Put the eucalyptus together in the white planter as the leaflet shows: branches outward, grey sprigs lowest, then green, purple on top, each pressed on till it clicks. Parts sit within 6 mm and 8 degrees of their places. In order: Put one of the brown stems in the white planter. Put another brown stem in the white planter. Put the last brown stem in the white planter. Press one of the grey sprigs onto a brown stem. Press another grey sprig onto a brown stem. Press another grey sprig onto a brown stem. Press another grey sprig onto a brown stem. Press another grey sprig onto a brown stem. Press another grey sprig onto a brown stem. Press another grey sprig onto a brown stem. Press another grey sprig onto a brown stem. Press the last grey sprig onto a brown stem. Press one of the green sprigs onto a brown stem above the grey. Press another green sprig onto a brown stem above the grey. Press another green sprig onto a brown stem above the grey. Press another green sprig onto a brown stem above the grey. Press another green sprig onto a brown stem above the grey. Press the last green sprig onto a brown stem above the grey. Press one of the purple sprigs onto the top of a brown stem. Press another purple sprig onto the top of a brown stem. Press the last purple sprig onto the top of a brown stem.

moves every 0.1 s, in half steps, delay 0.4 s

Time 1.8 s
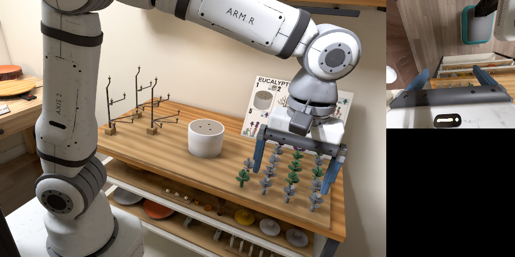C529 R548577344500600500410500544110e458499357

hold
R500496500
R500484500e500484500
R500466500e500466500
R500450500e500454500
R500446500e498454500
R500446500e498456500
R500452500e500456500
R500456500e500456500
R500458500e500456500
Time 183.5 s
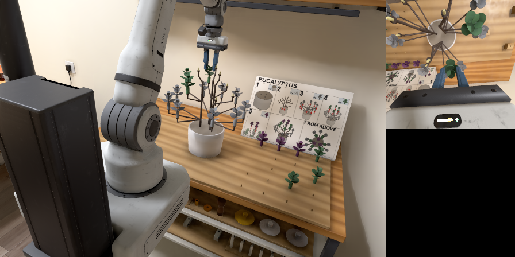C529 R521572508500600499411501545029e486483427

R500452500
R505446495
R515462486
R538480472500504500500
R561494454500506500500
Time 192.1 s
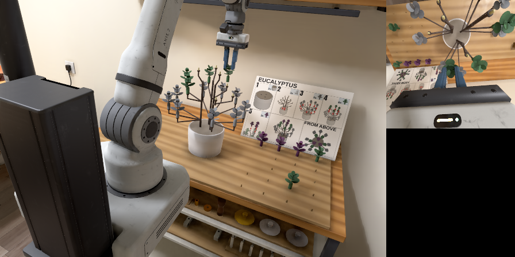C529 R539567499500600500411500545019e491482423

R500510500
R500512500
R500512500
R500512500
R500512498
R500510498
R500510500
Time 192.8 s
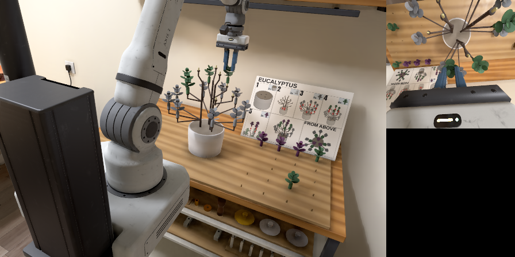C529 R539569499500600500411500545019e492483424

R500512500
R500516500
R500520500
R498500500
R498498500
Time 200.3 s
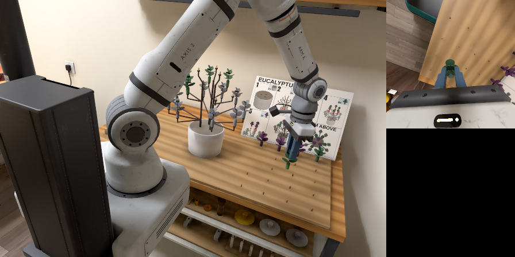C529 R580611425500600500503500600019e517487403

R410430535500540502500
R413426540500540502500
R421420546500538502500
R426416551500536502500
R431418556500536502500
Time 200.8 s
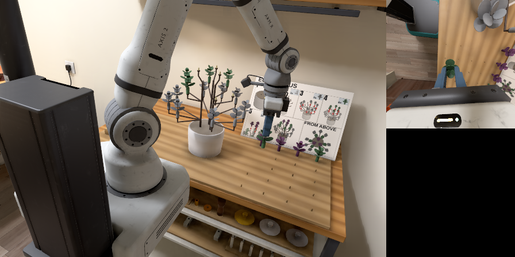C529 R558595429500600500533500594019e492475397

R433422564500538502500
R436432574500540502500
R438444581500538502500
R446462579500534502500
R455478569500530502500
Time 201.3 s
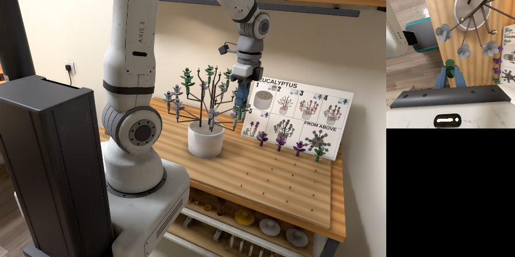C529 R539575441500600500561500579019e473472390

R473500548502520501500
R486516528502510500500
R495516512500504500500
R499508504500502500500
hold
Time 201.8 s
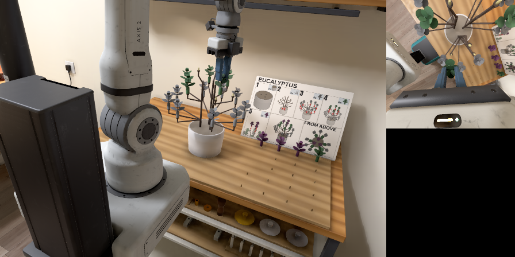C529 R525565458500600500582500558019e472472391

hold
hold
R500500500
R501502498
R501506498
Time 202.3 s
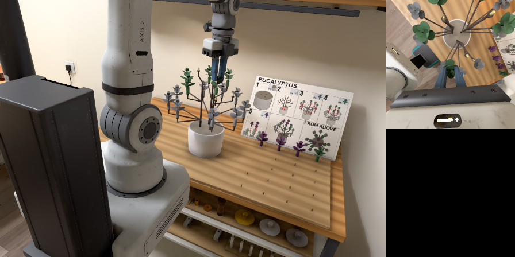C529 R524567461500600500583500555019e473472392

R501510498
R500512500
R500512500
R500512500
R500512500
R500512500
R500512500
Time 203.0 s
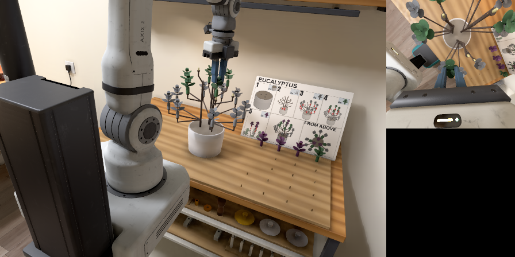C529 R524569460500600500583500555019e473472393

R500512500
R500514500
R500518502
R500500502
hold
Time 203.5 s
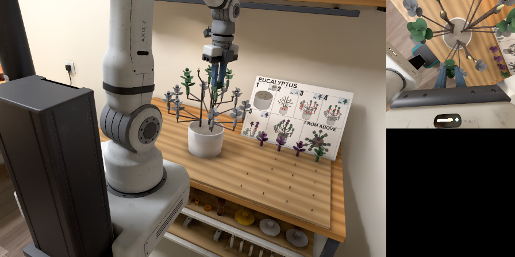C529 R524572460500600501583500555019e474472393

hold
hold
hold
hold
hold
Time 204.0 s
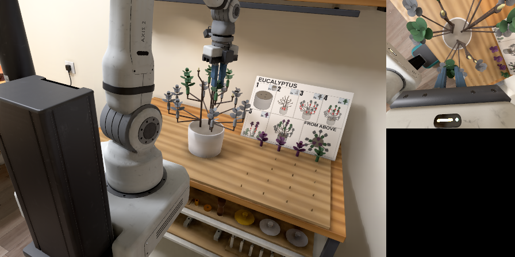C529 R524572460500600500583500555019e474472393

R500500500500500500510
hold
hold
hold
hold
hold
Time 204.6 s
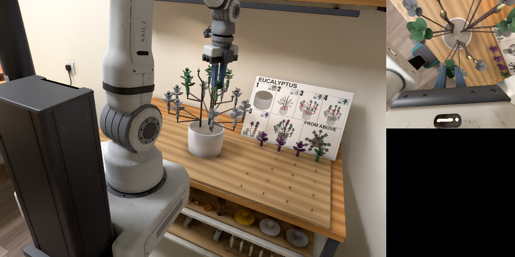C529 R524572460500600501583500555021e474472393

R500474500
R502452500
R508446498500496500500
R519462493498492500500
R543480489498482500500
R566494486498472499500
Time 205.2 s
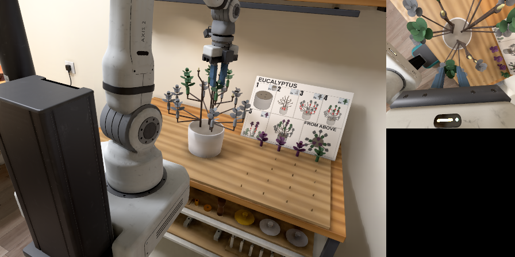C529 R525569460500600501583500555029e472472392

R582502482500464498500
R590506482500460498500
R593512485500460498500
R594520487498460499500
R592532490498460499500
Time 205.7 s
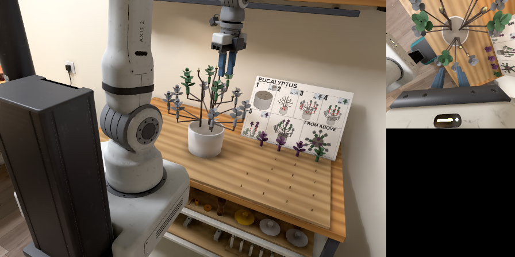C529 R534562458500600500574500567029e476472394

R593542491500460498500
R593554493499460496500
R594562495499458496500
R593570500499458496500
R592576504500460498500
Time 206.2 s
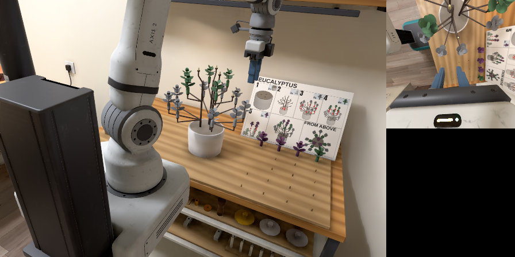C529 R557567455500600499547501588029e490476403

R592578506500460498500
R591578508501460498500
R591578510501460496500
R592578514501460496500
R593576518501458496500
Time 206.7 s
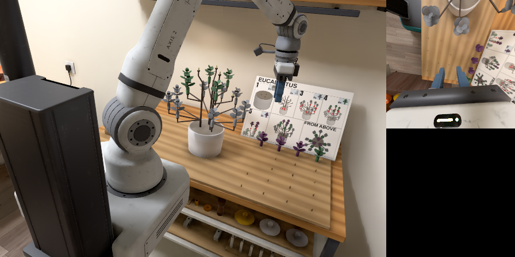C529 R581584455502600499513501599029e511485412

R592576521501458498500
R590574521501460498500
R590572523501460498500
R590570529501460496500
R588570532501460496500
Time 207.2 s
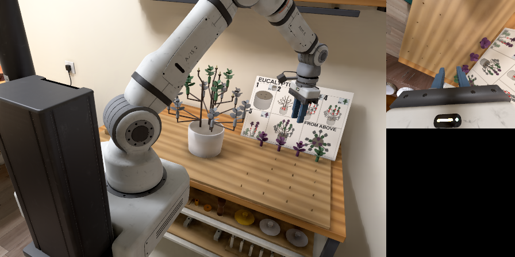C529 R604603458504600501477500597029e531502419

R584566533501462498500
R580560532501464498500
R564550527501472498500
R544536520501480498500
R521518511501490498500
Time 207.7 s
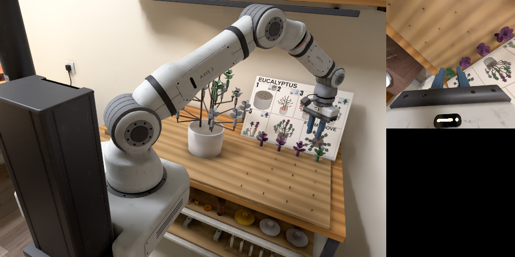C529 R626621465505600502446500584029e549528425

hold
R500500502
R500498502500500500500
hold
hold
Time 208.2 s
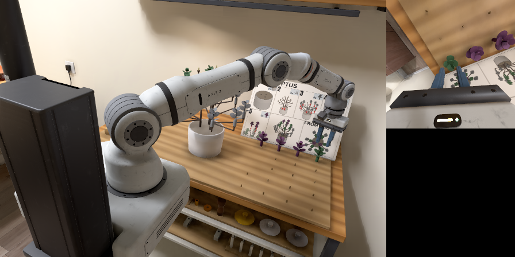C529 R638631470505600504431500572029e555546427

hold
hold
R500510500
R498522500
R498534500
R500534500
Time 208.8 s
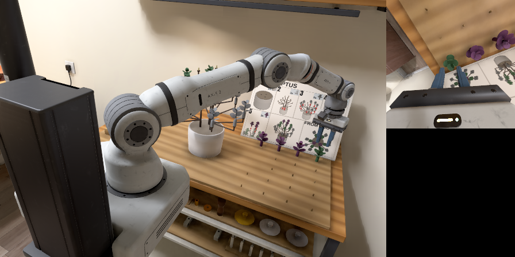C529 R638631470505600504431500572029e555546428

R500528500
R500520500
R500512500
hold
hold
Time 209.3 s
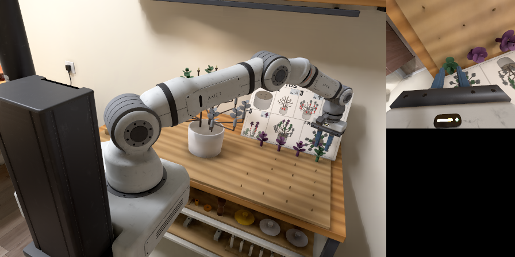C529 R637637470505600504431500572029e556550428

R500500500500500500471
hold
hold
hold
R500502498
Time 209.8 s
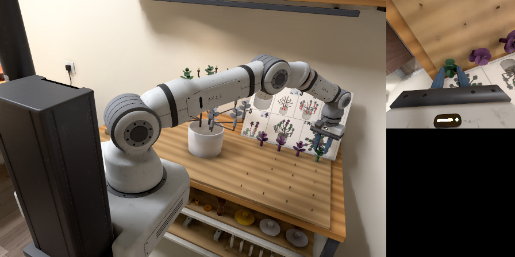C529 R638639470505600504431500572029e556551428

hold
hold
hold
R500490498
R498474499
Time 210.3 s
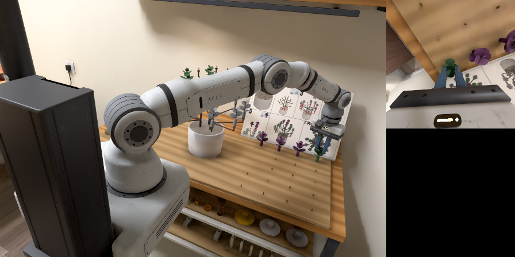C529 R638639470505600504431500572019e556551428

R490444500500496500500
R477422499500492500500
R455412501500482500500
R435412502500472500500
R419414504500466500500
R410418502498464500500
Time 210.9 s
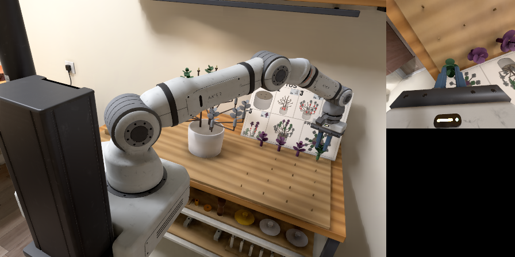C529 R636632470505600504430500571019e554543427

R406424503499462502500
R406426503500460502500
R404428503500460502500
R404428503498460500500
R404430503498460500500
